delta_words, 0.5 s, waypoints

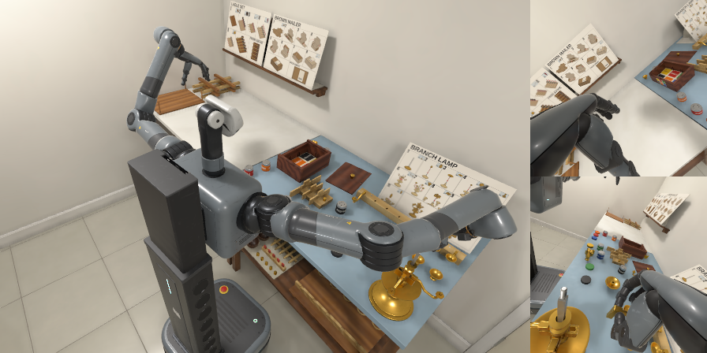R 537 741 597, -18 98 -8, -36 1 93, 0, tips 16 35 107, 25 55 110, 6 45 63, -14 43 56. L -291 541 1332, 0 100 0, -81 1 -58, 96, tips 17 13 122, 29 -106 123, 6 -107 125, -18 -107 121. Base. Camera 966, 3 63 77, 100 -5 0

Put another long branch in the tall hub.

R left 17 down 33 near 33 tipnear 1 ccw 8 tipleft 1t504518490i499482486m500500501r500499501 L away 1 tipaway 0t500500500 B500500500
